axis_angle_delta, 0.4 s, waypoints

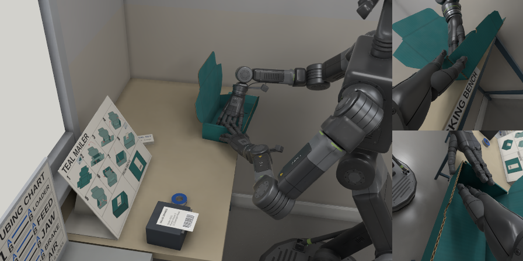R 465 -192 832, -2 -14 -99, 9 99 -14, 30, tips 55 104 74, 27 145 95, 5 153 102, -18 145 98, -40 122 85. L 421 -44 819, 43 -30 -85, -63 57 -53, 54, tips 69 -88 85, 30 -154 80, 5 -161 91, -16 -116 119, -32 -103 103. Base. Camera 19 1269 1901, 32 -74 -59, -92 -40 1

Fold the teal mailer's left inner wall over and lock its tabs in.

right position: 0.0 1.3 0.2; rotation: 0.90 0.42 0.09 0.3; gripper: 3.1; thumb: 0.1 0.0 0.0; index: -0.1 -0.1 0.1; middle: 0.0 0.1 0.0; ring: 0.0 -0.1 0.1
left position: -0.6 0.2 -2.5; rotation: 0.87 0.49 -0.09 4.3; gripper: 3.9; thumb: 0.0 0.0 0.0; index: 0.4 0.9 1.5; middle: 0.1 0.6 0.9; ring: 0.6 -0.2 -0.3; little: 0.0 0.0 0.0
base: 0.0 0.0 -0.1
